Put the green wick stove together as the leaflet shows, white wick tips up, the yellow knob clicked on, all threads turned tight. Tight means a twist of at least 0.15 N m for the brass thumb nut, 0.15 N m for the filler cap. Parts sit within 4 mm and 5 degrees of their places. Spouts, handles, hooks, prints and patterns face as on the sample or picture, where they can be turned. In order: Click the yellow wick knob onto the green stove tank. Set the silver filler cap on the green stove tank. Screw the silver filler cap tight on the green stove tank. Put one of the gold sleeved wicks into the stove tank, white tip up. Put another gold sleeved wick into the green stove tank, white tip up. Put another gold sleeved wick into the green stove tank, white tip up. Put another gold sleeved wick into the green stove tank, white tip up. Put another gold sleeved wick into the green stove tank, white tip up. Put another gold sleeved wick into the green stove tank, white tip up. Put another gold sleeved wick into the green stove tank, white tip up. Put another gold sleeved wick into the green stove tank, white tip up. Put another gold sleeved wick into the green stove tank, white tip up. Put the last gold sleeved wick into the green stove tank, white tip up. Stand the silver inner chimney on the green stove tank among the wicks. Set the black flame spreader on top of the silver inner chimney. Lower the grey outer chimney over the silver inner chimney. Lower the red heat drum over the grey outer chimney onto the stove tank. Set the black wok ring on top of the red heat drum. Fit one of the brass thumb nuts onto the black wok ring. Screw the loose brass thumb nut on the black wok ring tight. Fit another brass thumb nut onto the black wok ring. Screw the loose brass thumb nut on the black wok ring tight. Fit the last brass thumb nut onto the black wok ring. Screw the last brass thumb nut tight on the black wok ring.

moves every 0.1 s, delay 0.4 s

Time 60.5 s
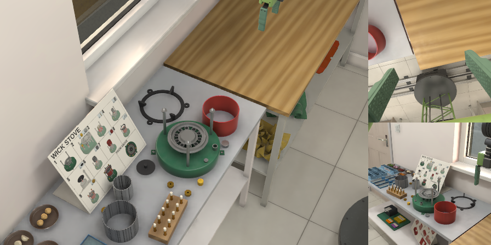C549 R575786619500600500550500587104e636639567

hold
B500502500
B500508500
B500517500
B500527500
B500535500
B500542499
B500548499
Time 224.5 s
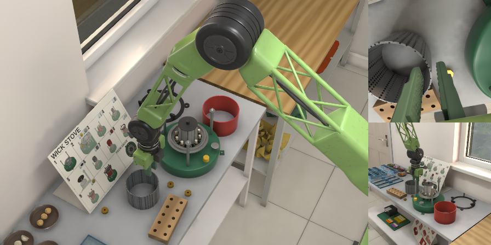C549 R476848497500600500550500587021e527683474

hold
R500500500500500500479
R500501500
hold
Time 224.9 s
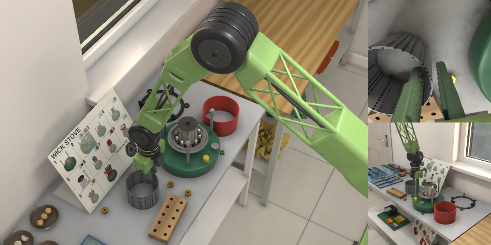C549 R476852497500600501550500587021e525686475

hold
hold
hold
hold
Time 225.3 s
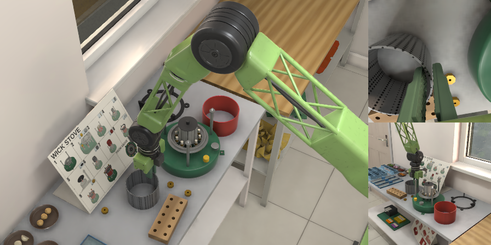C549 R476852497500600501550500587005e525686475

hold
R500490500
R500478500
R501462502
R501453506
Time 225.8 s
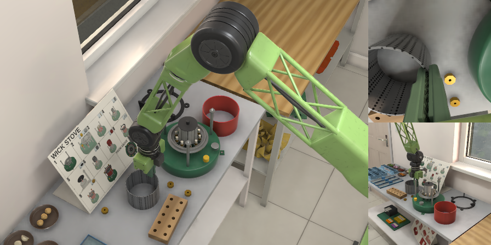C549 R476852497500600500550500587002e525686475

R503448512
R505451520
R509460531
R513469540
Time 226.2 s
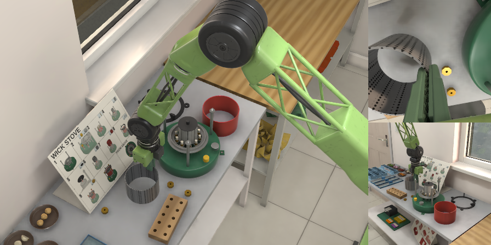C549 R476841498500600501550499587002e529680473

R521474542
R527475540
R533475536
R535477534
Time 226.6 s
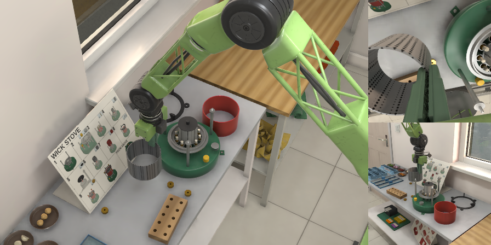C549 R479822508500600501550499587002e540668474

R537476532
R539478531
R539486531
R537495529
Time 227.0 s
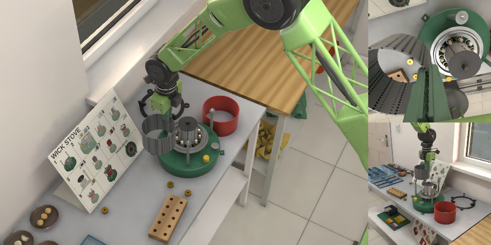C549 R491811525500600501550500587002e552661482

R525506520
R513513510
R503511503
hold
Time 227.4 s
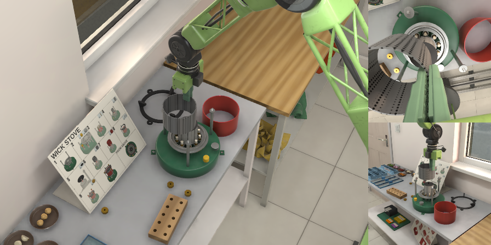C549 R507804538500600501550500587002e565655488

R500499499
hold
hold
hold
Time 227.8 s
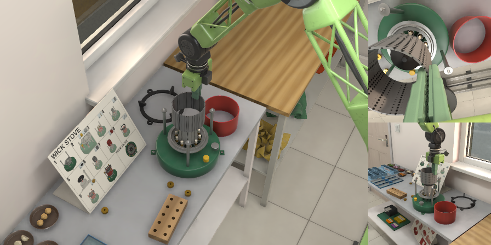C549 R512808542500600501550499587002e568656493

R500507500499500500500
R500515500
R499524501
R500528500
R500531500
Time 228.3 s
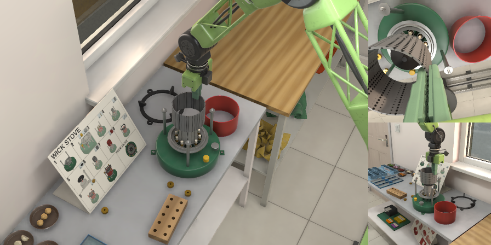C549 R512808542500600501550499587002e568656493

R500531500
R500525500
R500518499
R500511499
